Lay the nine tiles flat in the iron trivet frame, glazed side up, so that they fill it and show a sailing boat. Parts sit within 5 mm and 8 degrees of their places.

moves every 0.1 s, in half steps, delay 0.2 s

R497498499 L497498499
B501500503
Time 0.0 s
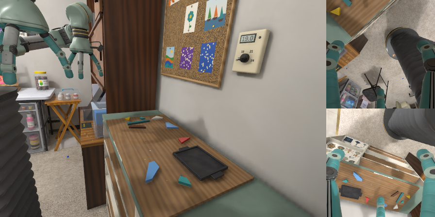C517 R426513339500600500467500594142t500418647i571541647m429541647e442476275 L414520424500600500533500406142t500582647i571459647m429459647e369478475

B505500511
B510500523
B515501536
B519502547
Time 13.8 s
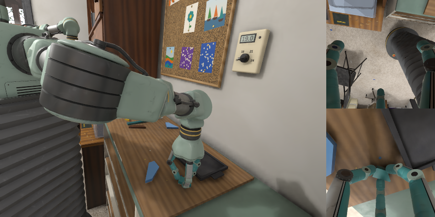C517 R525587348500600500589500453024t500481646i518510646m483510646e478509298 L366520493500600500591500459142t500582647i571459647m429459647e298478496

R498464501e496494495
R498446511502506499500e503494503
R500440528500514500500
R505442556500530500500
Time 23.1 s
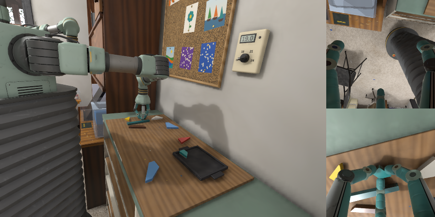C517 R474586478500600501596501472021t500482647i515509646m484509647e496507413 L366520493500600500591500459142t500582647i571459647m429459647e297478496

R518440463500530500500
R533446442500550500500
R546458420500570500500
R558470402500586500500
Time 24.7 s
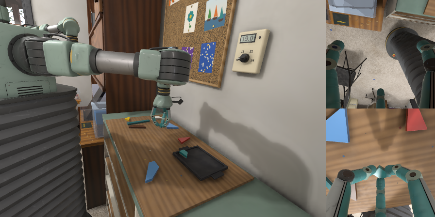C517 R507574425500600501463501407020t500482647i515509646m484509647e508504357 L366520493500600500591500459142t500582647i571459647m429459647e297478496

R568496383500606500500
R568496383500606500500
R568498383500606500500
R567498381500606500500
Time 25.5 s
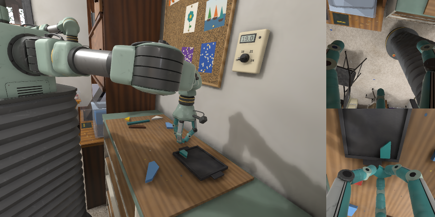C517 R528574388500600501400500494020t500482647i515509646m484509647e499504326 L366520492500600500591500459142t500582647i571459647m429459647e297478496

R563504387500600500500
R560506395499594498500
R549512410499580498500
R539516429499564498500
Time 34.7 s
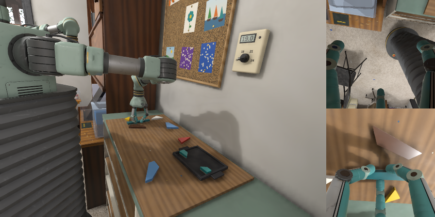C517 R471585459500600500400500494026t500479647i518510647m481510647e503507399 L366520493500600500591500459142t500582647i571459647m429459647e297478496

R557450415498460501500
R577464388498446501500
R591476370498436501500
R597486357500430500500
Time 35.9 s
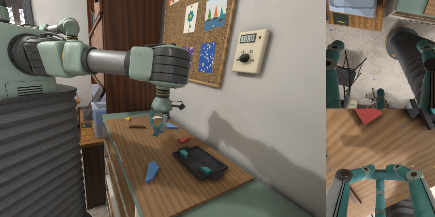C517 R506574410499600500439500421026t500479647i517510647m481510647e505504340 L366520492500600500591500459142t500582647i571459647m429459647e297478496

R598500355500426500500
R591506364500430500500
R582510376497438499500
R567514401499450498500e479502468
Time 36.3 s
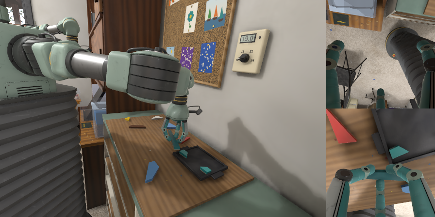C517 R522574388500600501473501404026t500479647i517510647m481510647e497508322 L366520492500600500591500459142t500582647i571459647m429459647e297478496

R550514425499462498500e486504480
R529510454499476498500
R514504475
hold
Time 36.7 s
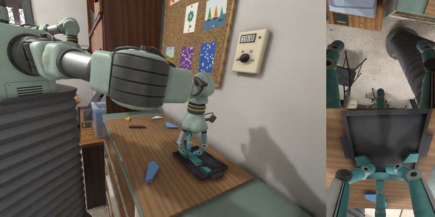C517 R534577371499600500502500400026t500479647i517510647m481510647e492509314 L366520492500600500591500459142t500582647i571459647m429459647e297478496

hold
hold
hold
hold
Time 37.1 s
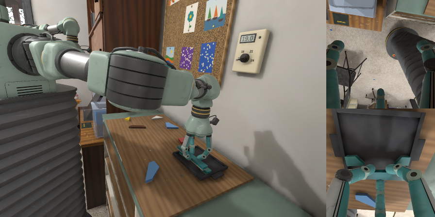C517 R536578368500600500508500400026t500479647i517510647m481510647e491509313 L366520493500600500591500459142t500582647i571459647m429459647e297478496

hold
R496496501
R494496502
hold
R496496500
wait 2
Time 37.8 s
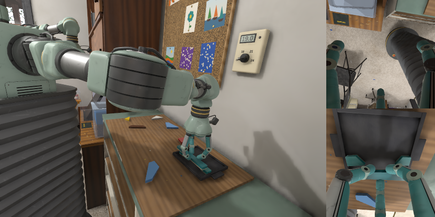C517 R535578368500600500508500400026t500479647i517510647m481510647e491509313 L366520493500600500591500459142t500582647i571459647m429459647e297478496

R497504497
R497510497502498499500
R496518495
R497520497
R497518497500498500500
R497516499
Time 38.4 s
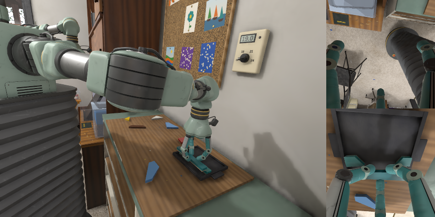C517 R535579368500600500509500400026t500479647i517510647m481510647e491509313 L366520493500600500591500459142t500582647i571459647m429459647e297478496

R497510499
R497506499
hold
hold
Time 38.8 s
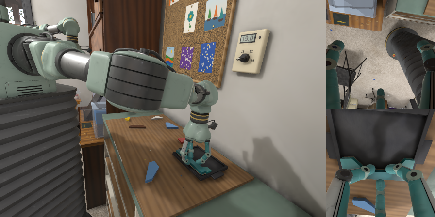C517 R535582367500600500509500400026t500479647i517510647m481510647e491510313 L366520493500600500591500459142t500582647i571459647m429459647e297478496

hold
Rt500499500i501500500m501500500
Rt500499500i501500500m501500500
Rm499500500
Rt500499500i501502500m498501500
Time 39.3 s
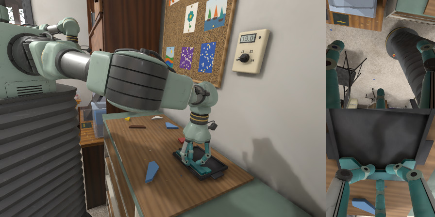C517 R535583367500600500509500400026t500479647i518510647m481510647e492510313 L366520493500600500591500459142t500582647i571459647m429459647e297478496

Rt500497500i502502500m497502500
Rt500496500i503503500m496502500
Rt500495500i505503500m494504500
Rm495504500
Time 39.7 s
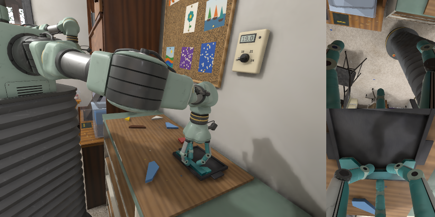C517 R535583367500600500509500400030t500477647i520511647m480511647e492510314 L366520493500600500591500459142t500582647i571459647m429459647e297478496

hold
Rm500501500
R497494499
R497486499i500500499
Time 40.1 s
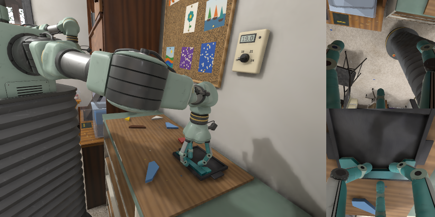C517 R535583367500600500509500400041t500472647i524514647m474515647e492510313 L366520493500600500591500459142t500582647i571459647m429459647e297478496

R496474501m501499500
R488464509500492500500
R477456524500482500500
R457458545500462500500e509494512
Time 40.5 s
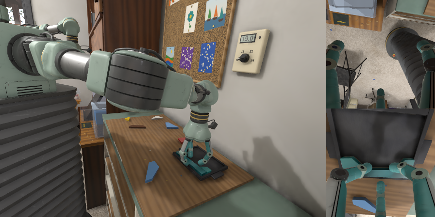C517 R535581367500600500509500400040t500472647i524514646m475514647e491509313 L366520493500600500591500459142t500582647i571459647m429459647e297478496

R441464568500444500500e514496520
R423474588500426500500
R412480605500414500500
R402488613500408500500
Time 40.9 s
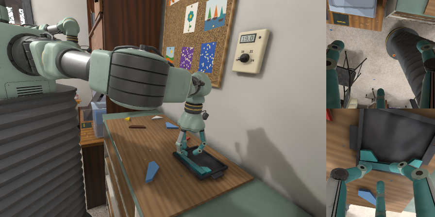C517 R529576374500600500529500404040t500472647i524514646m475514647e492508314 L366520492500600500591500459142t500582647i571459647m429459647e297478496

R398492617500404500500
R396496618500404500500
R396496618501404502500
R396496618501404502500
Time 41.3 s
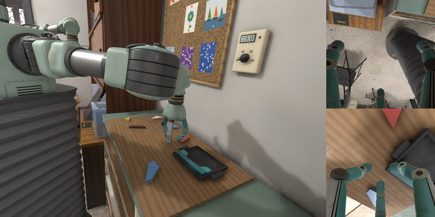C517 R515574392501600500570499429040t500472647i524514646m475514647e497506322 L366520493500600500591500459142t500582647i571459647m429459647e297478496

R398496619501402502500
R398496619502402499500
R398496619502402499500e531484647 Le504500500
R396496618502404499500
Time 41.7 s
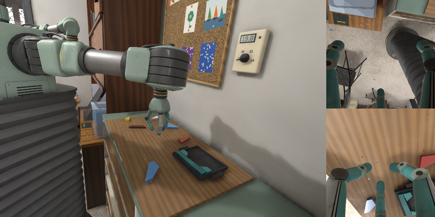C517 R500574410500600500596500473040t500472647i524514646m475514647e505504339 L366520493500600500591500459142t500582647i571459647m429459647e297478496

R398496617500404500500
R405496608500410500500
R414498598500420500500
R430500579501436502500
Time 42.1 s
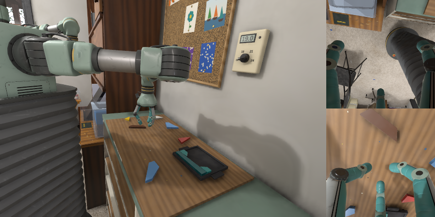C517 R485574429501600500597499525040t500472647i524514646m475514647e509502361 L366520493500600500591500459142t500582647i571459647m429459647e297478496

R448500559501452502500
R466500535501470502500
hold
hold
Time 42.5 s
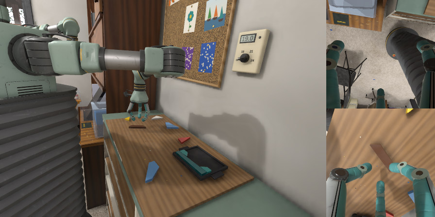C517 R474574442500600500583500556040t500472647i524514646m475514647e508500380 L366520493500600500591500459142t500582647i571459647m429459647e297478496

R497498499502498499500
hold
hold
R499516498t500496500i504502500m497502500
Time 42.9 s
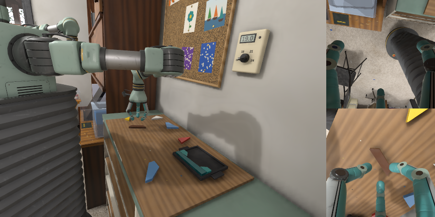C517 R473574443500600500580500560040t500472647i524514646m475514647e507500383 L366520493500600500591500459142t500582647i571459647m429459647e297478496

R497536499m496502500
R499552498t500496500
R497556499
R499550498
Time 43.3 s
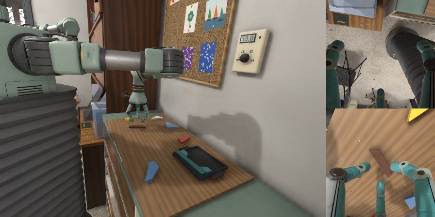C517 R473577443500600500580500560046t500469647i527515646m473515647e507501383 L366520493500600500591500459142t500582647i571459647m429459647e297478496

R497540499
R499524498
hold
hold
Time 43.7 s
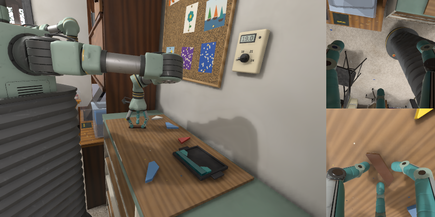C517 R473585443500600501580500560049t500467647i528516646m472516647e507505385 L366520493500600500591500459142t500582647i571459647m429459647e297478496

hold
R497498499
hold
Rt500507500i496498501m505498500
hold
Rt500507500i496498501
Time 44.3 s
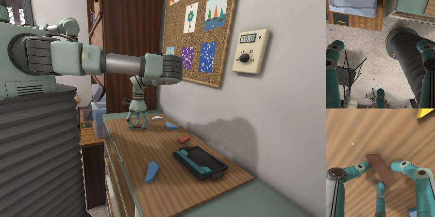C517 R473587443500600501580500560049t500468647i528516646m472516647e507506385 L366520493500600500591500459142t500582647i571459647m429459647e297478496

Rt500505500i495497500m505497500
Ri495497499m504497500
hold
hold
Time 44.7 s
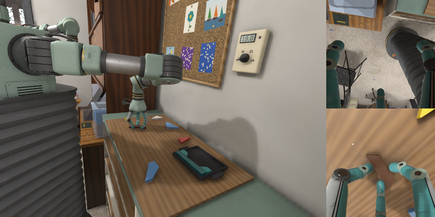C517 R473587443500600501580500560035t500476647i523513647m477513647e507506385 L366520493500600500591500459142t500582647i571459647m429459647e297478496

Ri496498499
Rt500501499i494497498m502500499
Rt500502499i493497498m503499499
Ri493496498m504499499
Rt500503499m505500499
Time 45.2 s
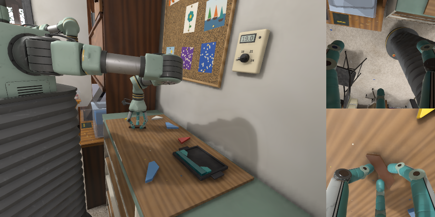C517 R473587443500600501580500560031t500477647i521512647m479512647e507506385 L366520493500600500591500459142t500582647i571459647m429459647e297478496

Rm506500499
Ri494496497m507500499
hold
R499494498
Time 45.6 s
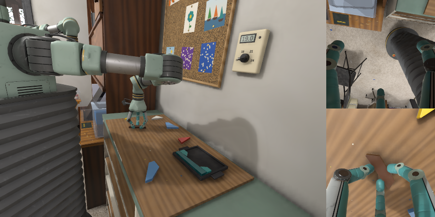C517 R473587443500600501580500560030t500477647i520512647m480511647e507506385 L366520493500600500591500459142t500582647i571459647m429459647e297478496

R497482499
R499466498498500501500
R502450493498508501500
R509440486498520501500
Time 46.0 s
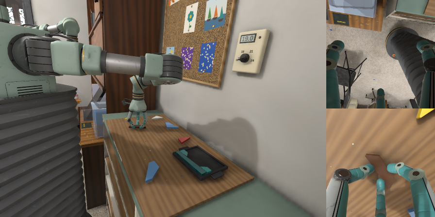C517 R473586443500600501580500560030t500477647i521511647m481511647e507506385 L366520493500600500591500459142t500582647i571459647m429459647e297478496

R520442475499540498500
R531450464499560498500
R542464454499578498500
R549478444500592500500
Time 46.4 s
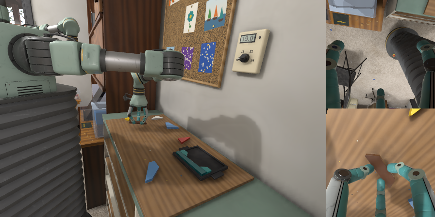C517 R474579442500600500585500553030t500477647i521511647m481511647e508503382 L366520493500600500591500459142t500582647i571459647m429459647e297478496

R554486440500600500500
R555494438500604500500
R555496438500604500500
R555496438500604500500
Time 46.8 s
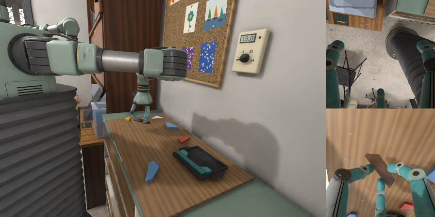C517 R481574434500600500599500512030t500477647i521511647m481511647e509502371 L366520493500600500591500459142t500582647i571459647m429459647e297478496

R555496438499604498500
R555496438499606498500
R555496438499606498500
R555496438499606498500
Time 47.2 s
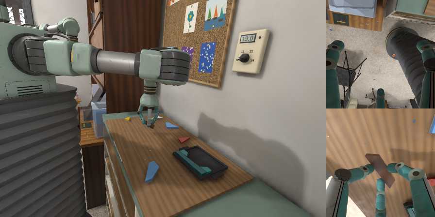C517 R490574425500600500590500457030t500477647i521511647m481511647e509504358 L366520493500600500591500459142t500582647i571459647m429459647e297478496

R555498438500604500500
R555496438499604498500
R555498438500604500500
R555496438499604498500
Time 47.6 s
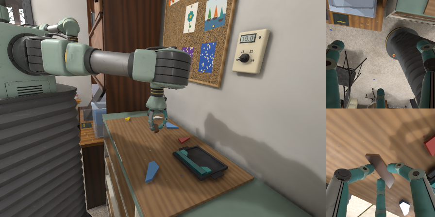C517 R499574415500600500553500415030t500477647i521511647m481511647e507504346 L366520493500600500591500459142t500582647i571459647m429459647e297478496

R555496438501604497500
R555496438499604498500
R555496438499606498500
R555496438500606500500e481506456 Le503502501
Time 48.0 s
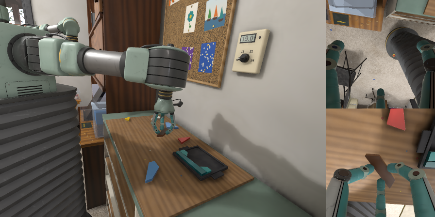C517 R508574406500600500501500400030t500477647i521511647m481511647e504504336 L366520492500600500591500459142t500582647i571459647m429459647e297478496

R555496438502606499500
R555496438502604499500
R555496438499604498500
R555496438499604498500
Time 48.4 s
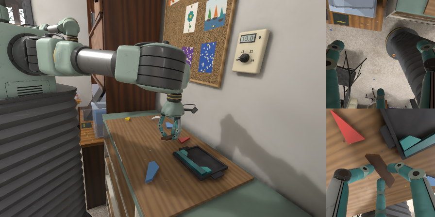C517 R517574396500600500447500415030t500477647i521511647m481512647e501504328 L366520493500600500591500459142t500582647i571459647m429459647e297478496

R554496440499604498500
R554498440499606498500
R553498438500606500500e486510480
R555500438500604500500
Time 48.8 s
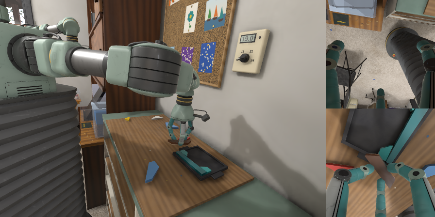C517 R527574386500600500407500462030t500477647i521511647m481512647e497505322 L366520492500600500591500459142t500582647i571459647m429459647e297478496

R550504442500596500500
R546508448499586498500
R535514458499570498500
R526514468499554498500
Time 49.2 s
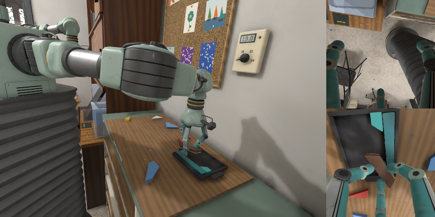C517 R534574378500600500401500510030t500477647i521511647m481511647e496506319 L366520492500600500591500459142t500582647i571459647m429459647e297478496

R514512482
R506506489500518500500
R500500496
hold
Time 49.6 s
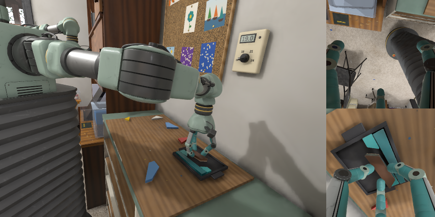C517 R540577372500600499409500542030t500477647i521511647m481511647e495507318 L366520493500600500591500459142t500582647i571459647m429459647e297478496

hold
hold
R497502499
R496508500502502499500
R495512498
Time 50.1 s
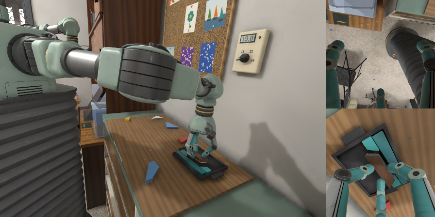C517 R540578372500600499411500545030t500477647i521511647m481512647e495507318 L366520493500600500591500459142t500582647i571459647m429459647e297478496

R495514498
R497512497
R497510499
R497506499
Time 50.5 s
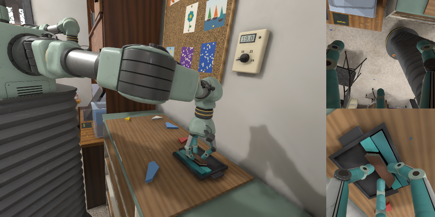C517 R540580372500600500411500546030t500477647i521511647m481512647e495507318 L366520493500600500591500459142t500582647i571459647m429459647e297478496

hold
R495500498
hold
hold
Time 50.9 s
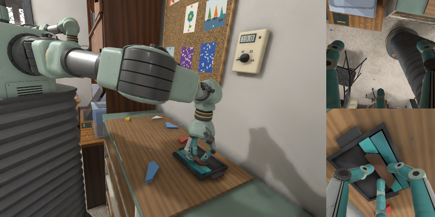C517 R540581372500600500411500546030t500477647i521511647m481512647e495507318 L366520493500600500591500459142t500582647i571459647m429459647e297478496

hold
hold
Rt500500501i499500500m499500500
Rt500501500i500500501m501500500
Rt500499500i501501500m499501500
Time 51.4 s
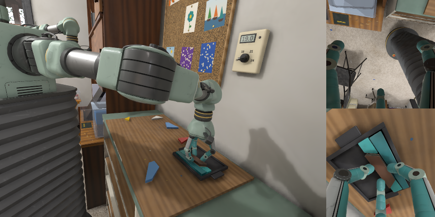C517 R539581371500600500411500546030t500477647i521511647m481511647e495507318 L366520493500600500591500459142t500582647i571459647m429459647e297478496

Rt500497499i502501500m498502500
Rt500495500i504502500m497503500
Rt500493500i506504500m493505500
Rt500495500i506504500m494503500
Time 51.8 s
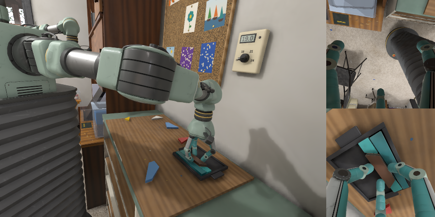C517 R539581371500600500411500546035t500474647i522512647m479513647e495507318 L366520493500600500591500459142t500582647i571459647m429459647e297478496

Ri506504500m496502500
Rm499500499
Ri502502499
R497492499
